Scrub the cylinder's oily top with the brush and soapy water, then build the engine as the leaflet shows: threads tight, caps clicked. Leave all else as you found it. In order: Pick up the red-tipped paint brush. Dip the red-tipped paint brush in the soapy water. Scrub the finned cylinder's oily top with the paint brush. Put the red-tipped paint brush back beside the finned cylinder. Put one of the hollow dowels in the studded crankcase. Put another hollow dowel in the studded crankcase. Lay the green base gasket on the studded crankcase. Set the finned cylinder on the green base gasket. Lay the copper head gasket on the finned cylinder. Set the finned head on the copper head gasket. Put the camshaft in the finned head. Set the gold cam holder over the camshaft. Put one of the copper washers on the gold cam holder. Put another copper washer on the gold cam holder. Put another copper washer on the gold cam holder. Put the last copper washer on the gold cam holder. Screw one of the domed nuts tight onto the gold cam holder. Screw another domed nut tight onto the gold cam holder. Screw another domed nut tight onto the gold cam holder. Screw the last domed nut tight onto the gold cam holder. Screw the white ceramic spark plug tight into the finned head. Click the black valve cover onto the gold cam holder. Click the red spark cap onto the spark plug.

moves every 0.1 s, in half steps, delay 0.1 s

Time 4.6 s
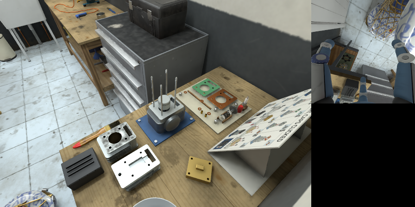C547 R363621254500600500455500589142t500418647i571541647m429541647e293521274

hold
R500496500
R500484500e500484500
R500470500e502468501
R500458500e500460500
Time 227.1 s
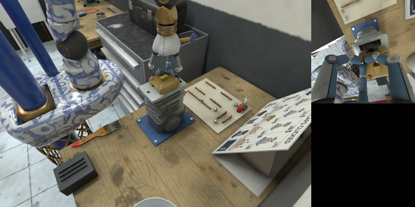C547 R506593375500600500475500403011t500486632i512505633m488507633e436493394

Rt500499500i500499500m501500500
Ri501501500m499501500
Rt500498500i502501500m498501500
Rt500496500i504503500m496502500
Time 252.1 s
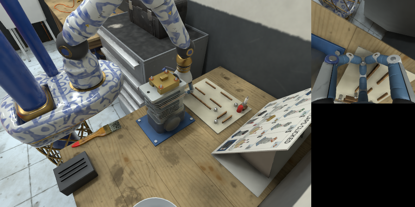C547 R526648406500600500584500554010t500487632i511506632m489506632e481521389

R498434499500496500500
R497412497500494500500
R495390492500490500500
R490376486500482500500
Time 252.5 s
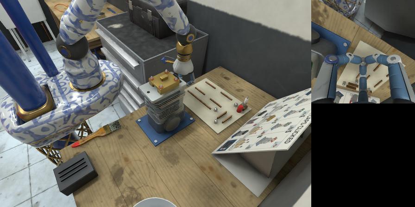C547 R525632405500600500582500557010t500487632i511506632m489506632e472513388

R484372479501472503500
R477374472501462503500
R468380460500448500500
R459388450500436500500
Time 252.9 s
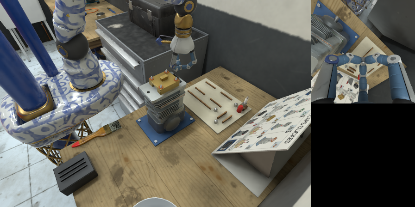C547 R521604400501600500566499575010t500487632i511506632m489506632e454501387

R450404440499420502500
R443422431499408502500
R439444425501402503500
R437466424500400500500
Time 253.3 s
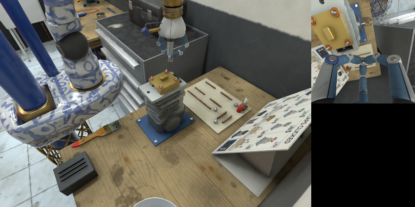C547 R509584386500600500509500600010t500487632i511506632m489506632e435494391

R438490423500400500500
R440508428499404502500
R453522444497424501500
R467528462498448499500
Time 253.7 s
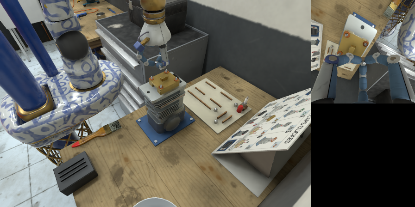C547 R496583370500600500441500581010t500487632i511506632m489506632e425492397

R482518480500472500500
hold
hold
hold
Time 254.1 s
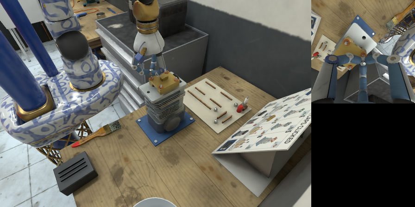C547 R492586366500600501428500569010t500487632i511506632m489506632e425492397

hold
R500506500
R500512500
R500514500
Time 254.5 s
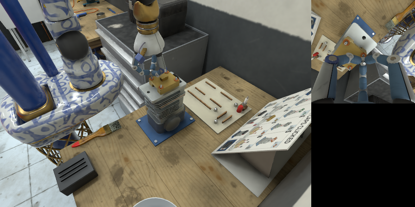C547 R492587367500600500428500569010t500487632i511506632m489506632e425492397

R499512502
R499508502
R500506500
R500508500
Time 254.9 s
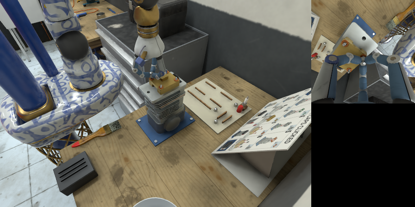C547 R492590367500600500428500569010t500487632i511506632m489506632e426492396

R500508500
hold
hold
R500502500500516500500
